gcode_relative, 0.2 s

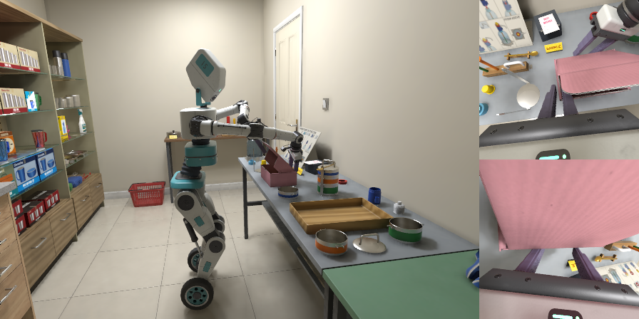R 618 -39 62, 2 42 -91, -13 90 42, 71. L 449 65 178, 53 5 -85, 9 -100 0, 14. Base. Camera 179 -1843 558, 5 97 -22, 100 -6 -3

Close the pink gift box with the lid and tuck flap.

T2 G91 G1 X-13.6 Y14.4 Z31.0 A1.7 B1.6 C-3.9 S14.1
